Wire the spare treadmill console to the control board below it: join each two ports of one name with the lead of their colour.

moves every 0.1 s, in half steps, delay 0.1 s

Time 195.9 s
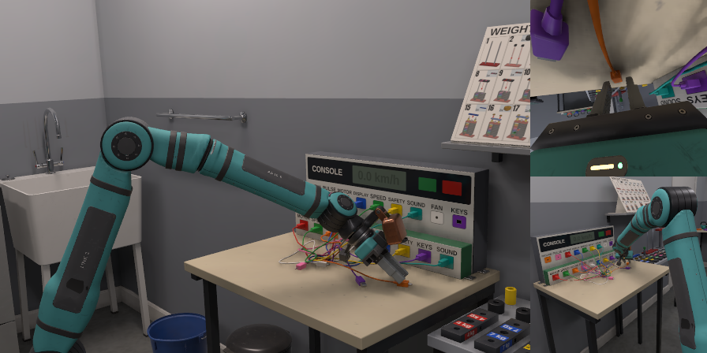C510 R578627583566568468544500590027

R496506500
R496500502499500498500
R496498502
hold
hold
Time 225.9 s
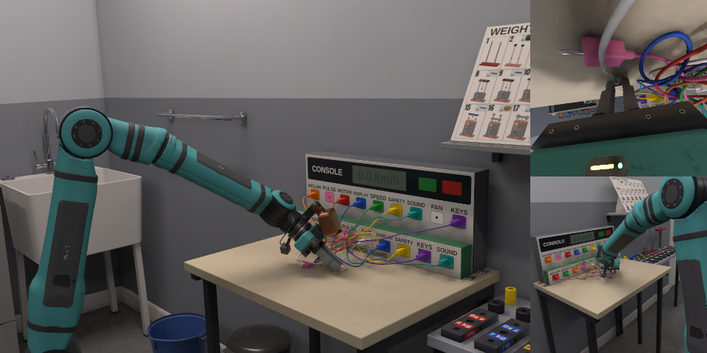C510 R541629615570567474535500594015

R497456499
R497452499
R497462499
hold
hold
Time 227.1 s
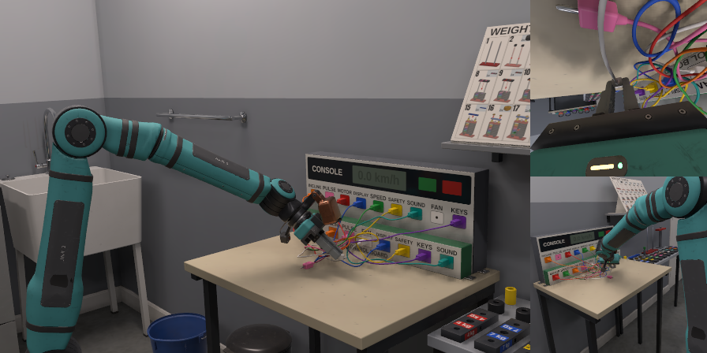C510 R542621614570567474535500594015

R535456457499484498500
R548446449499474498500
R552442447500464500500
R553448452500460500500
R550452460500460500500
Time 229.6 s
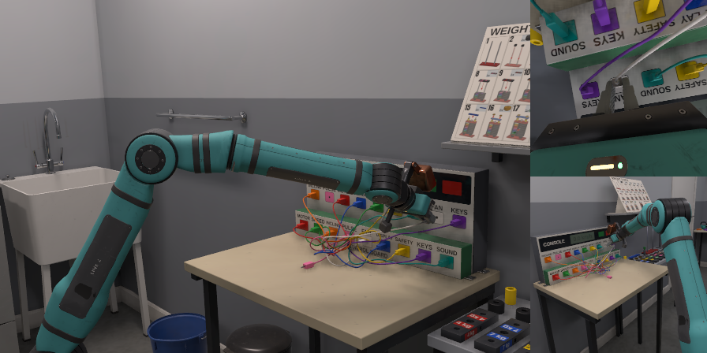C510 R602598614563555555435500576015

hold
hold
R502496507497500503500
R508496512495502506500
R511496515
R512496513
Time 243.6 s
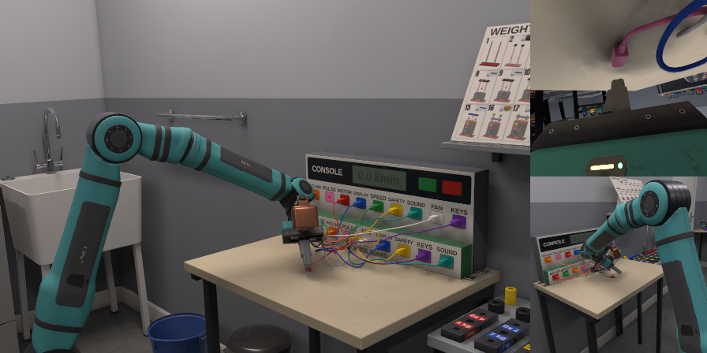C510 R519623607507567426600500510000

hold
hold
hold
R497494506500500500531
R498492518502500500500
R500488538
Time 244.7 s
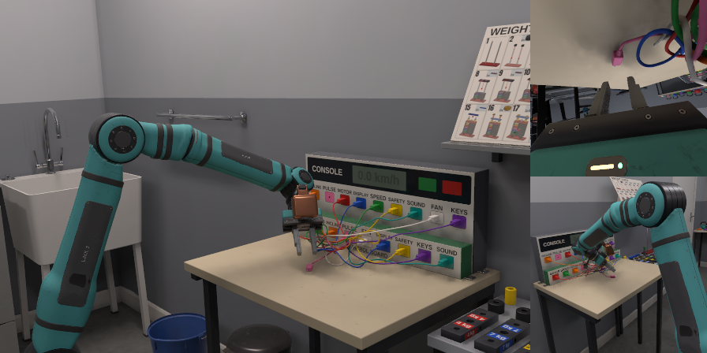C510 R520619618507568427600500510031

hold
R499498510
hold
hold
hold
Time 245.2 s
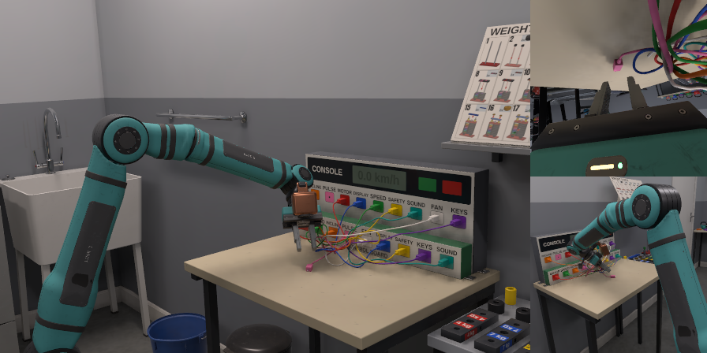C510 R520619624507569428600500510031

R499504490500502500500
R500512482
R503528470502504500500
R503540464502504500500
R503544468502504500500
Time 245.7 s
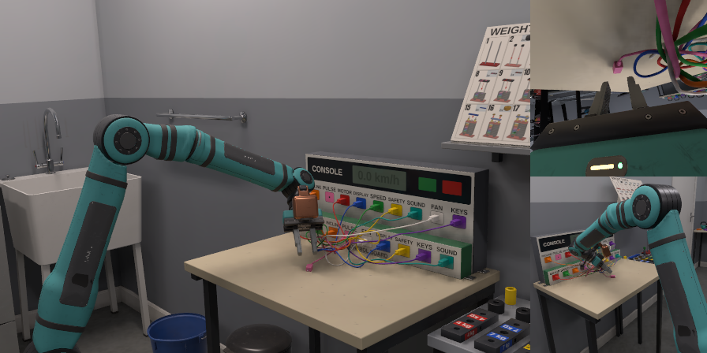C510 R520622621506570428600500508031

R502540480
R501528492
R498518496
hold
R498500498
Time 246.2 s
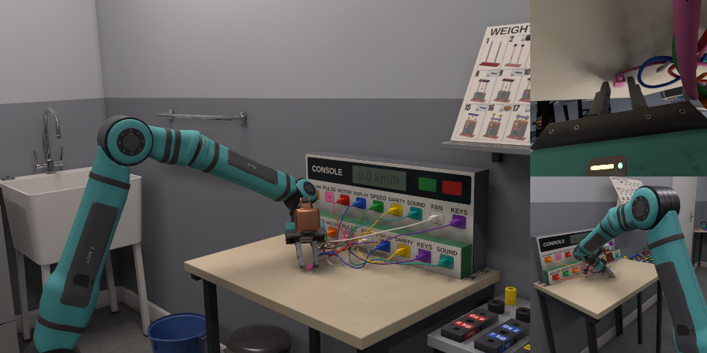C510 R521629618505570429600500507031

hold
R500498500500500500469
hold
hold
hold
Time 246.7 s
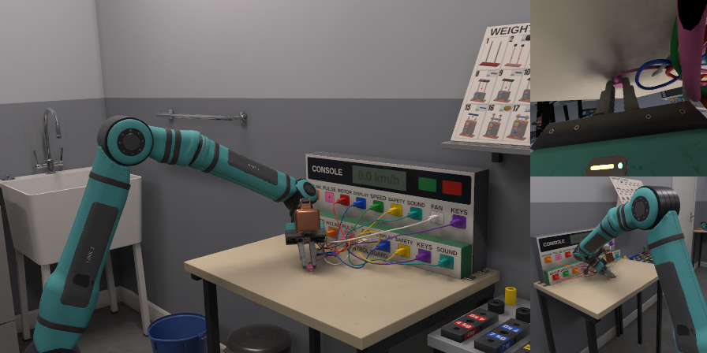C510 R521629618505570429600500507015

R498490498
R498476498
R498462498
R498452500
R498458500
R498472500
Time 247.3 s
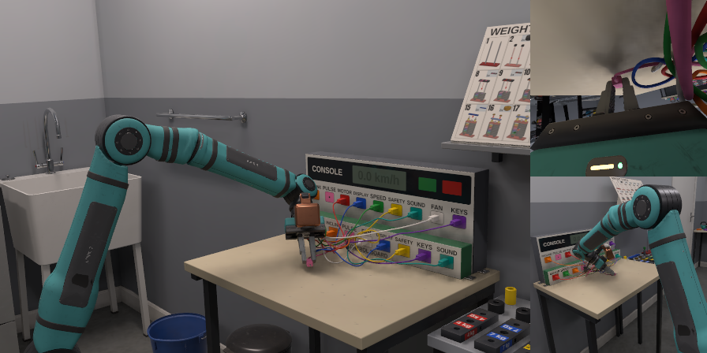C510 R521624618505570429600500507015

hold
hold
hold
R494490496
R489482491500496500500
R479468486500486500500
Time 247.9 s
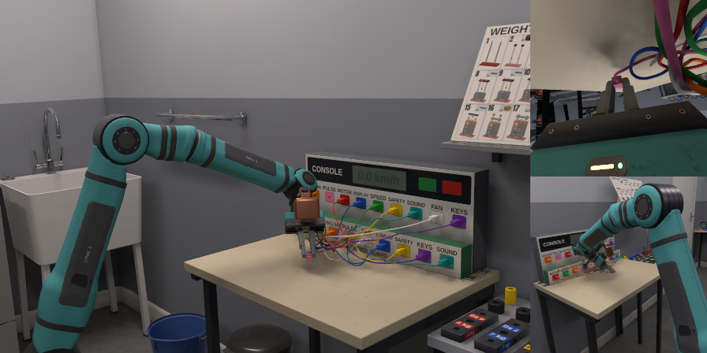C510 R521621618505570429600500507015

R471456484502472498500
R469448489504456500500
R470448498508442501500
R474452509509434504500
R476456516511430503500
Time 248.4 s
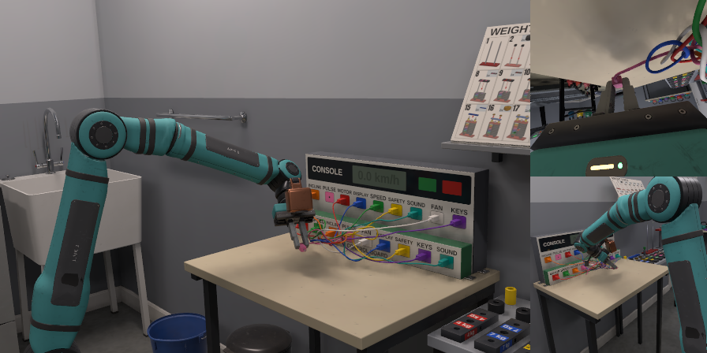C510 R516613616520571433596500529015

R479458526511430505500
R480460533512430507500
R480462540509430508500
R481464544509428508500
R484466549506428506500
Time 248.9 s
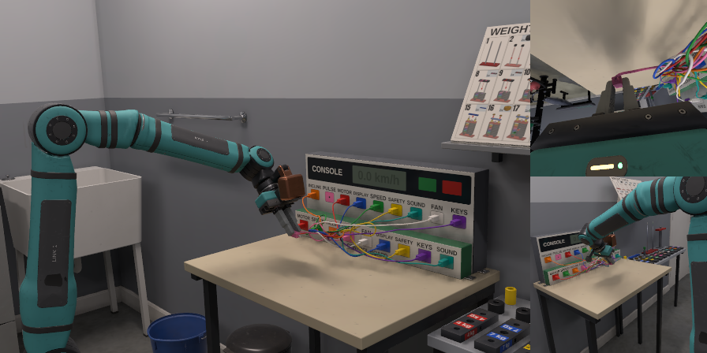C510 R512605621545577455570500571015

R484468551504428505500
R486470556503428501500
R487472558501428497500
R488474560500430494500
R491474560499430490500
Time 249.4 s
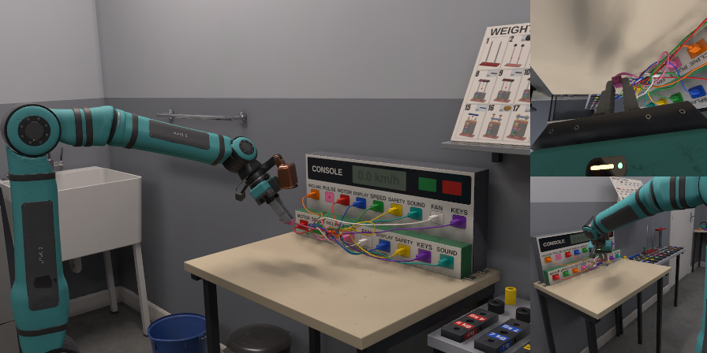C510 R509599632559579484525501597015

R493478562502430488500
R495482562503430488500
R495484560505434488500
R497486558503438490500
R498488557504442491500
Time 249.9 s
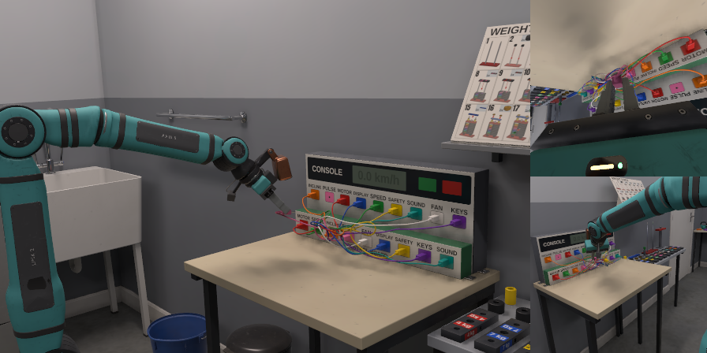C510 R507595645565574516476501597015

R499488559505444493500
R498490563504452495500
R500492564504460497500
R499496561503474499500
R501496553502484501500
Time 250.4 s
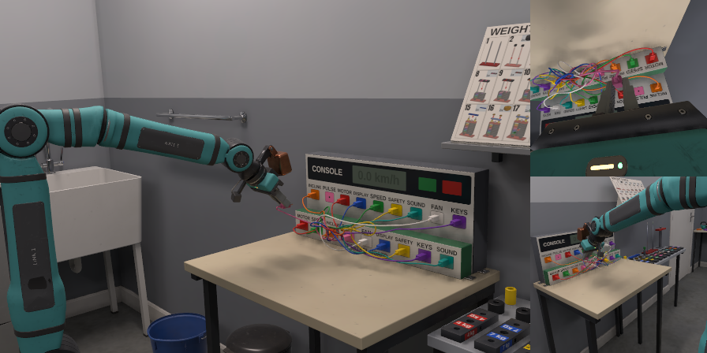C510 R507593658557571541442501581015

R500496538
R500496526
hold
R498496506
hold
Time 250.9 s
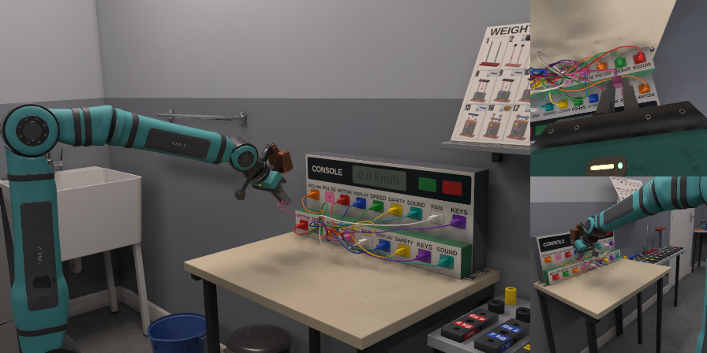C510 R508593666554571545436500577015

R497498500
hold
hold
hold
R508498506
R520498517
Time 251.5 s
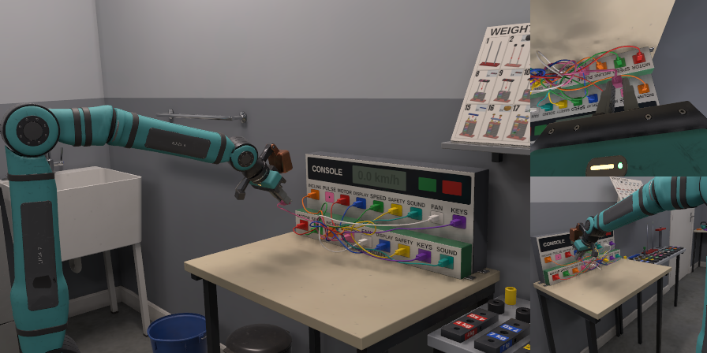C510 R508593666554571545436500577015

R541500535
R560502553501502498500
R582506571
R596510582503502497500
R595514580
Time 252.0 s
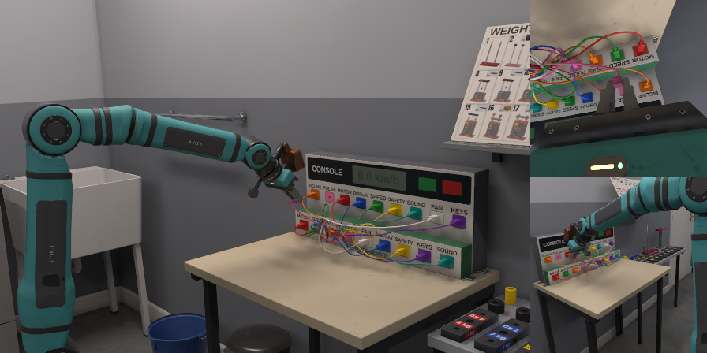C510 R519594676555571545437500577015

R585516572
R564512555
R547506538
R528502523
R516500513
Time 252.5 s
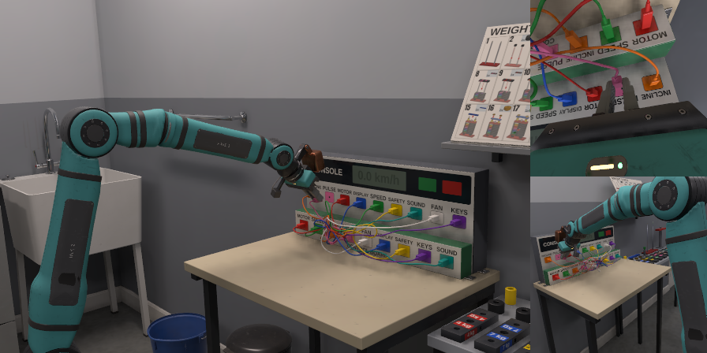C510 R535597689555570545437500578015

R508498506
hold
hold
hold
R505498507
R513498513501498498500
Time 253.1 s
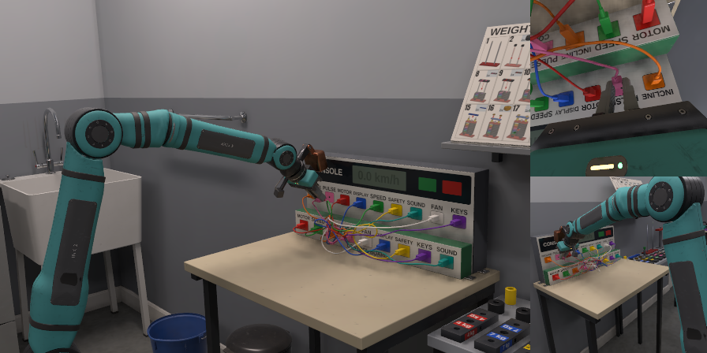C510 R537597690555570545437500578015

R516498515
R515498513
R515496513
R517496514
R522500518501500498500
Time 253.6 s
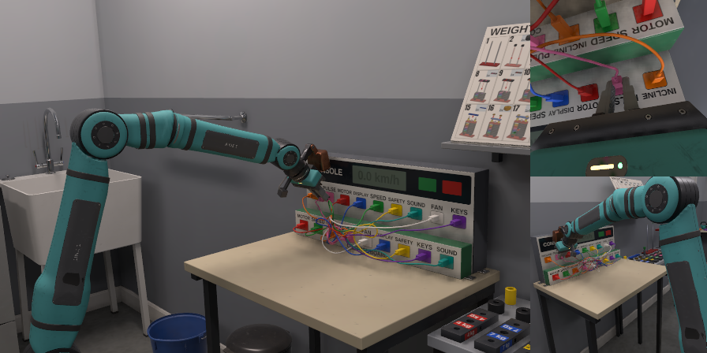C510 R539597693555570546436500577015

R522502518504500495500
R517504514
hold
R503500503501500498500
R497498497499500502500
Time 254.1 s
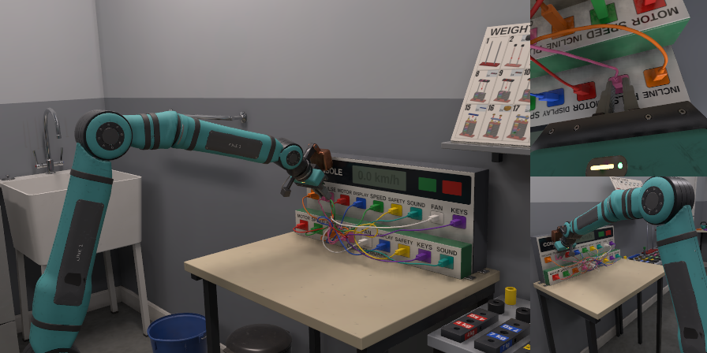C510 R542597695556569546436500577015

R495498496
hold
hold
hold
R497498497500500500512
hold
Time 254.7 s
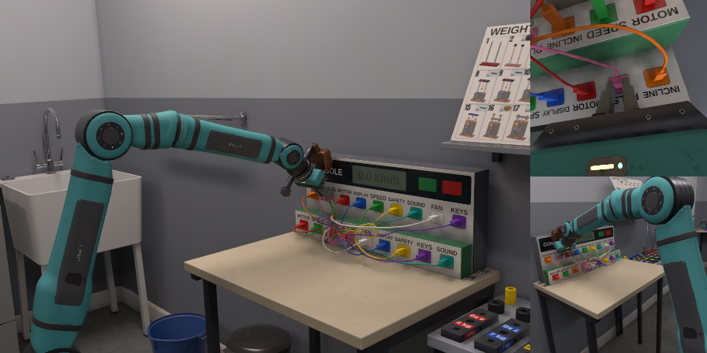C510 R542597695555569546436500577015

R497498497
hold
R495494496
R491488492
R482476485
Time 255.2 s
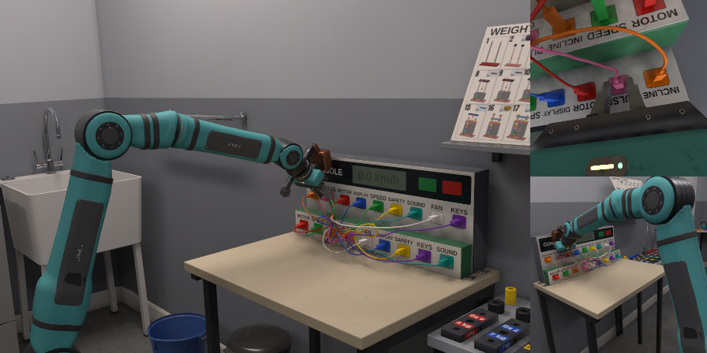C510 R541597694555569546436500577027

R469462474
R452454460
R434450445
R420450434
R412454427
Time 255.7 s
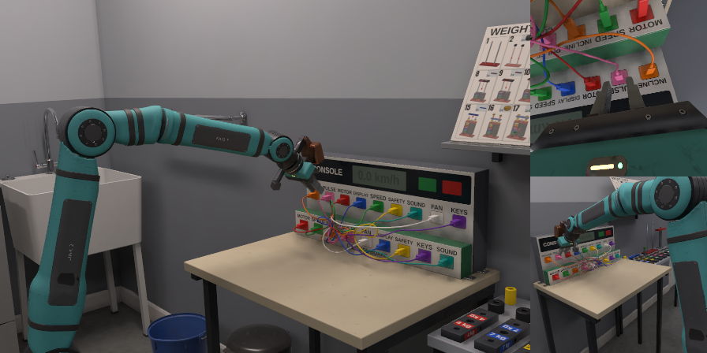C510 R532589687556569546436500577027

R415460430
R425468437499500502500
R442476451
R458482466
R475488480
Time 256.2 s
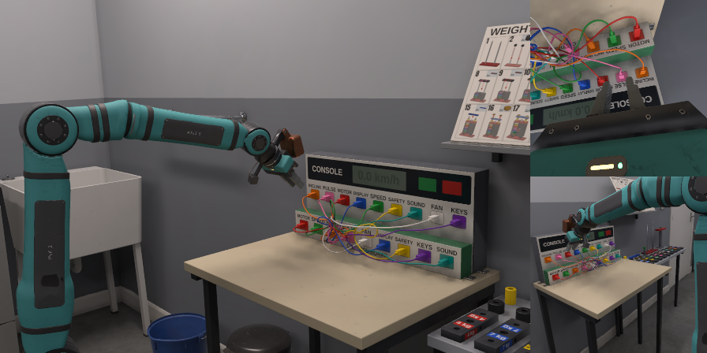C510 R517583674555570546436500577027

R486492489
hold
hold
hold
hold
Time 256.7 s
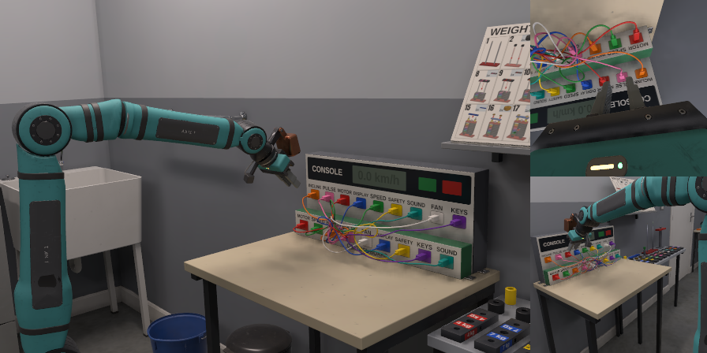C510 R515582672555570546436500577027

hold
hold
hold
hold
hold
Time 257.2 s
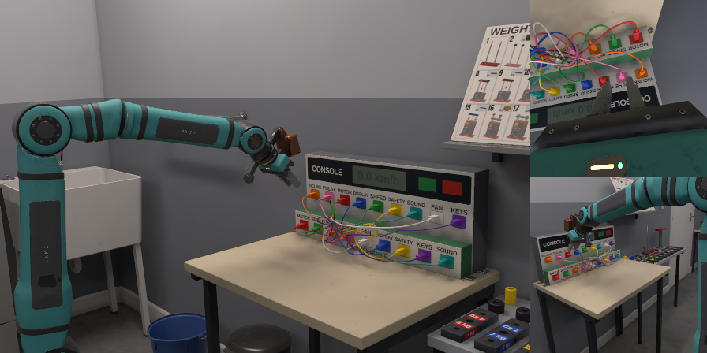C510 R515582672555570546436500577027

done
